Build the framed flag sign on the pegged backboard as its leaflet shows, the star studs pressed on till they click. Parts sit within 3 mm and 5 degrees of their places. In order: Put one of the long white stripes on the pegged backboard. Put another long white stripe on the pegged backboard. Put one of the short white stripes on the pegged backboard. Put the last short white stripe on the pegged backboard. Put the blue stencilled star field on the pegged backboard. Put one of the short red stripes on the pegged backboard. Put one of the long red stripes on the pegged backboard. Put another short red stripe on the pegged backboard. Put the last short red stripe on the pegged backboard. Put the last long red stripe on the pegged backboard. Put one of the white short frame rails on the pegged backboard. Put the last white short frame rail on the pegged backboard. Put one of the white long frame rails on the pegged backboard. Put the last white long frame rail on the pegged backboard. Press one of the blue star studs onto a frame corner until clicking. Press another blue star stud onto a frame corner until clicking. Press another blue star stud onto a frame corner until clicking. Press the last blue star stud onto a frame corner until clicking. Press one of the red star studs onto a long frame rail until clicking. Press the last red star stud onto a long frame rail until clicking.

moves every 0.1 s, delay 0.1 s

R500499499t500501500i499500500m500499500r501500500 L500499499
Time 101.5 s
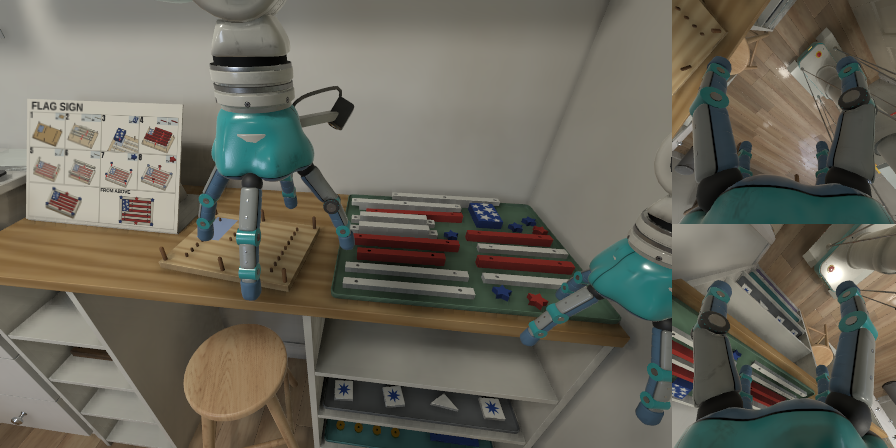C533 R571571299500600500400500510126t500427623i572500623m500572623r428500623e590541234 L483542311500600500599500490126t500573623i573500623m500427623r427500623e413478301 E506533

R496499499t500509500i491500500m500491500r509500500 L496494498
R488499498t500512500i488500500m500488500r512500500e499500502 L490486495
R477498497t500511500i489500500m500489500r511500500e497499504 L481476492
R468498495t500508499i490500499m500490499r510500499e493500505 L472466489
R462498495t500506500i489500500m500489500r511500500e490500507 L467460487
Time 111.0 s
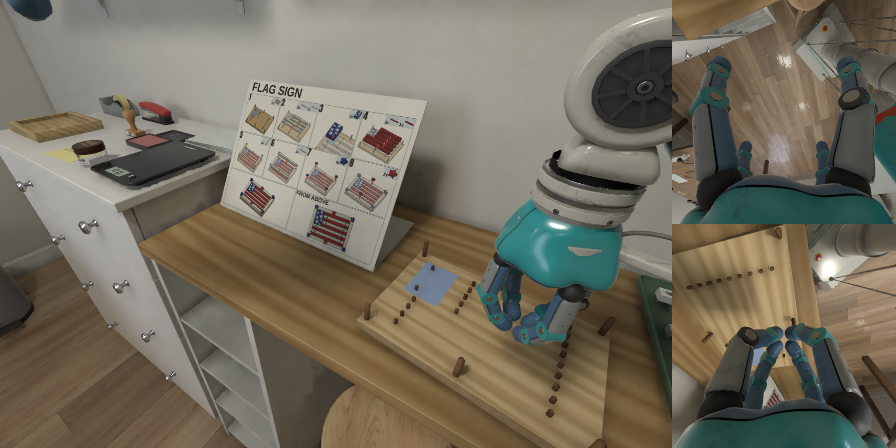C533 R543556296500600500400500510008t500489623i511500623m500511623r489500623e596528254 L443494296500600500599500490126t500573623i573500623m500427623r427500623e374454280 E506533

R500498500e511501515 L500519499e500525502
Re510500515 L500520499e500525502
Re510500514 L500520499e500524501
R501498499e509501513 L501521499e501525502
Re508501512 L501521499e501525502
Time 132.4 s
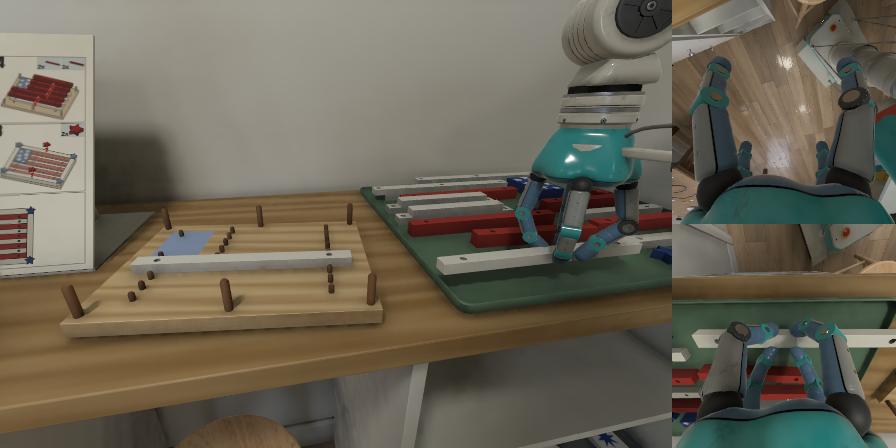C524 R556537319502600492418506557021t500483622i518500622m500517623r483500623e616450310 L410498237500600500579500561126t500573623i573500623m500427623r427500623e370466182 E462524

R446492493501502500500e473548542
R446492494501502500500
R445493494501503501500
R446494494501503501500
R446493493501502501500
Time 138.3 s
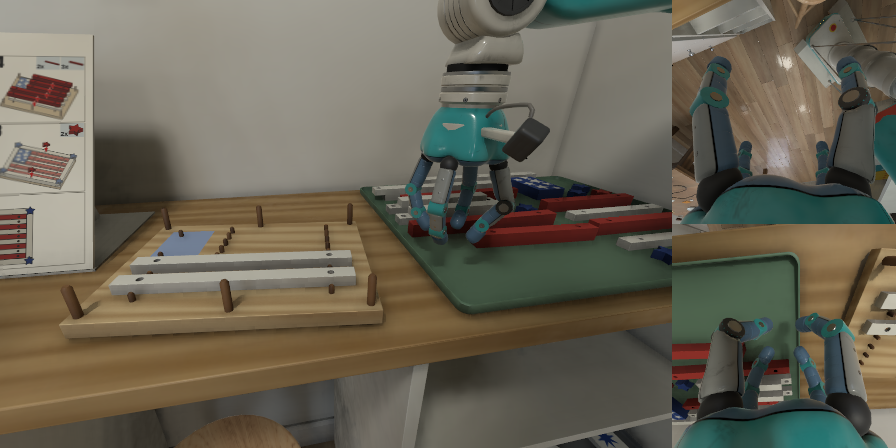C524 R537534326500600498422501562038t500475623i526500623m500526623r474500623e608465321 L410498237500600500579500561126t500573623i573500623m500427623r427500623e370466182 E462524

R551500513501498499500
R551500513
R551499513500498500500
R551499513501498500500
R552499512
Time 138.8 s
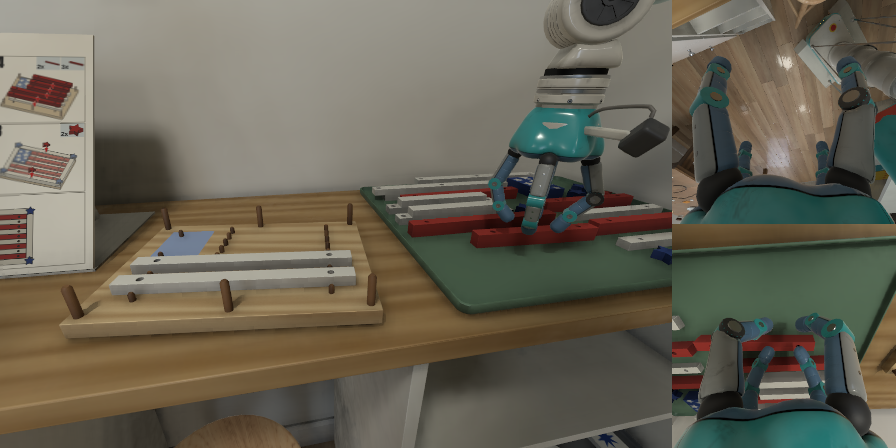C524 R565535333500600499420501560038t500475623i526500623m500526623r474500623e617441302 L410498237500600500579500561126t500573623i573500623m500427623r427500623e370466182 E462524

R552499512501499500500e503479476
R551500513501498500500e503486481
R551500513
R552500512500499499500
R551499512500498499500
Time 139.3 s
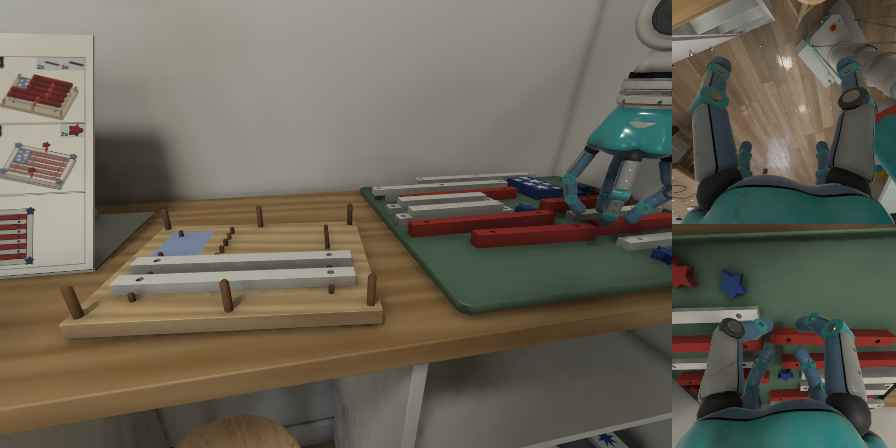C524 R593535340500600499419500558038t500475623i526500623m500526623r474500623e618433292 L410498237500600500579500561126t500573623i573500623m500427623r427500623e370466182 E462524

R550499512
R545500511
R538500509
R529499506501499499500
R518499504
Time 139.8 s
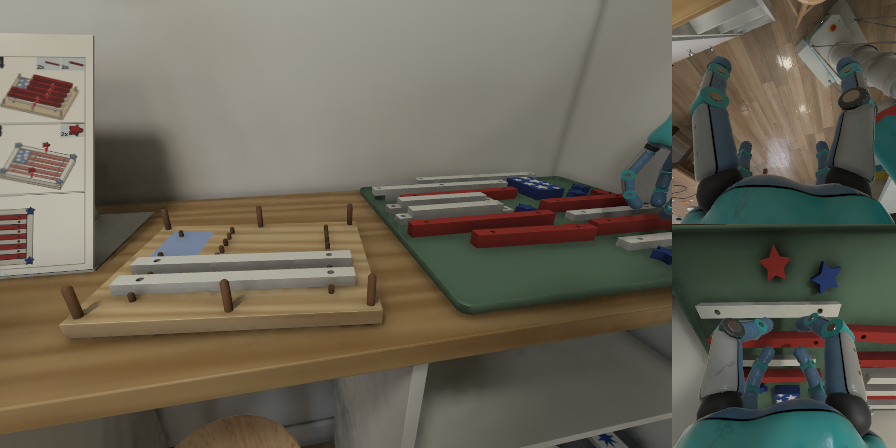C524 R614536345500600500418500557038t500475623i526500623m500526623r474500623e620433291 L410498237500600500579500561126t500573623i573500623m500427623r427500623e370466182 E462524

R510499502
hold
hold
hold
hold
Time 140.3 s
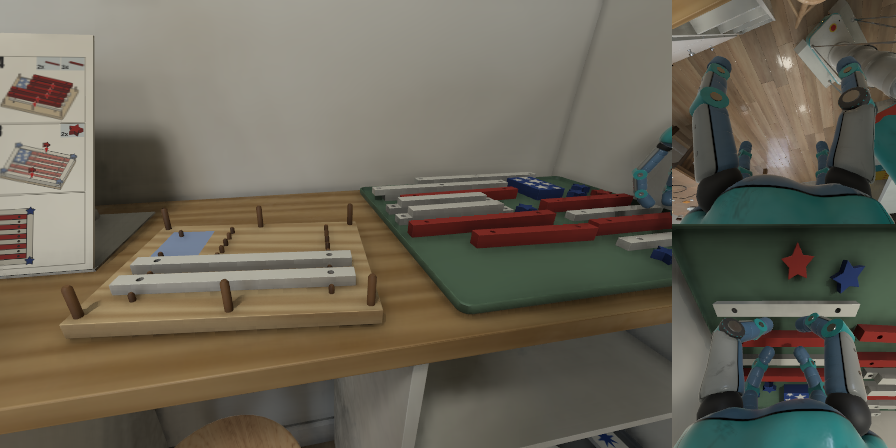C524 R618536346500600500417500556038t500475623i526500623m500526623r474500623e620434291 L410498237500600500579500561126t500573623i573500623m500427623r427500623e370466182 E462524

R501501495
R501504490
R500509488499500500500
R500514490
R501516494
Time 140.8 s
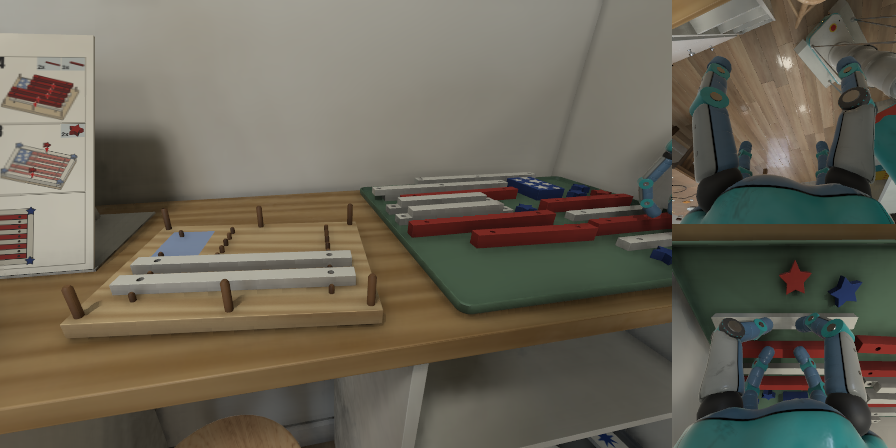C524 R618539342500600500418500557038t500475623i526500623m500526623r474500623e620434291 L410498237500600500579500561126t500573623i573500623m500427623r427500623e370466182 E462524

R501514498
R501509499500501500500
R500505499
R500502500
hold
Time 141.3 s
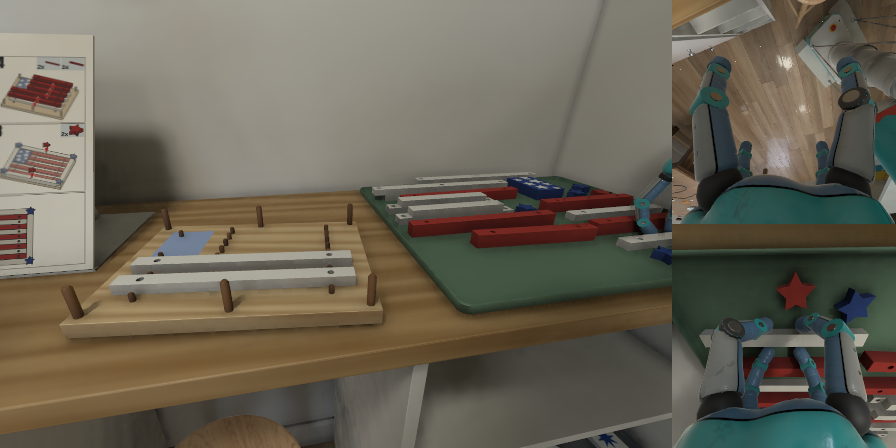C524 R618545341500600499418501557038t500475623i526500623m500526623r474500623e620436293 L410498237500600500579500561126t500573623i573500623m500427623r427500623e370466182 E462524

hold
Rt500504500i496500500m500496500r504500500
Rt500505500i495500500m500495500
Rt500505500i495500500m500495500r504500500
Rt500505500i495500500m500495500r505500500
